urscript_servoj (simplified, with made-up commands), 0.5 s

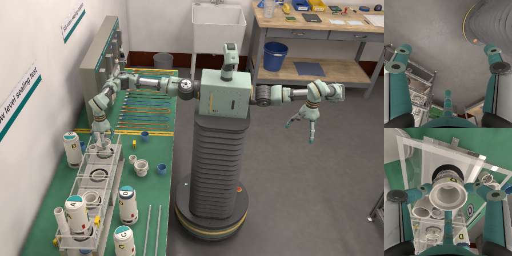R joints 65 96 -61 91 129 -109 -49, 333 -626 203, 8 3 -100, 17 98 4, 68, tips 0 -42 145, 37 21 145, -36 22 145. L joints 151 75 -114 118 -121 149 -120, 304 399 390, 0 0 -100, -26 -97 0, 142, tips 0 82 147, 71 -41 147, -71 -41 147. Torso joints 356. Base. Camera 1675 -80 1447, -78 -4 -63, -9 99 5
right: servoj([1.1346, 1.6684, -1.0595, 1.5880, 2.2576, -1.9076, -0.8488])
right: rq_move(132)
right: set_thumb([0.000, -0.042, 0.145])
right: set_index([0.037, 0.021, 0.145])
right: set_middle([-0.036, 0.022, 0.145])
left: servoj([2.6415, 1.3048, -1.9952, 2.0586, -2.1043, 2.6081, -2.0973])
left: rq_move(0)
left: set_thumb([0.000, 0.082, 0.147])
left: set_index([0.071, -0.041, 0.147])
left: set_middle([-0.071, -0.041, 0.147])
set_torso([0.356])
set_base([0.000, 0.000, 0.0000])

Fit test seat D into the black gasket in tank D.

right: servoj([1.0910, 1.6704, -1.1372, 1.5924, 2.1805, -1.7399, -0.9327])
right: rq_move(159)
right: set_thumb([0.000, -0.014, 0.136])
right: set_index([0.003, 0.000, 0.127])
right: set_middle([-0.002, 0.002, 0.129])
set_base([0.000, 0.000, -0.0001])
